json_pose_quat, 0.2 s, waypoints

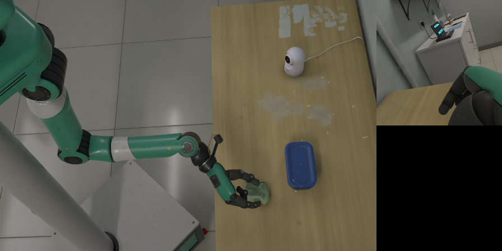R 356 -461 858, 57 -58 -59, -71 -70 0, 34, tips 21 21 153, 21 95 154, 9 55 92. Camera -73 -866 2396, 26 42 -87, 71 -70 -13
{"arm": {"position": [0.356, -0.461, 0.858], "rotation": [0.175, 0.822, -0.345, 0.419], "gripper": 0.034, "thumb": [0.021, 0.021, 0.153], "index": [0.021, 0.095, 0.154], "middle": [0.009, 0.055, 0.092]}}

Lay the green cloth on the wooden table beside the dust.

{"arm": {"position": [0.344, -0.474, 0.890], "rotation": [0.177, 0.821, -0.345, 0.420], "gripper": 0.049, "thumb": [0.021, 0.011, 0.153], "index": [0.021, 0.105, 0.154], "middle": [0.009, 0.055, 0.093]}}
